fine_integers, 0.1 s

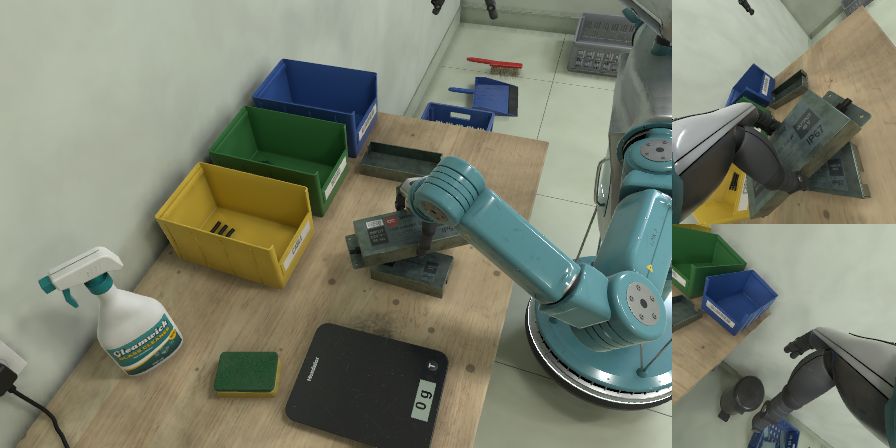R 522 -44 1120, 0 0 -100, 100 0 0, 96, tips 15 -12 123, 21 106 124, 4 106 125. L 471 456 1003, 14 9 -99, -54 84 0, 72, tips 16 -4 125, 21 -92 127, 4 -90 125. Camera 303 1004 1697, 33 -57 -76, -92 -39 -10
52154,-4369,112047,22196,22214,19,9600,1503,-1200,12308,2122,10563,12425,404,10632,12533,47124,45551,100336,-8436,28648,666,7216,1560,-404,12457,2056,-9200,12740,399,-9040,12523

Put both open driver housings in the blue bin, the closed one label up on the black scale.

52106,-4428,112042,22196,22210,20,9600,1500,-1198,12309,2123,10560,12426,403,10630,12534,47229,49944,100631,-10840,27820,995,5712,1690,-4901,11557,2028,-7377,12851,418,-7236,12227
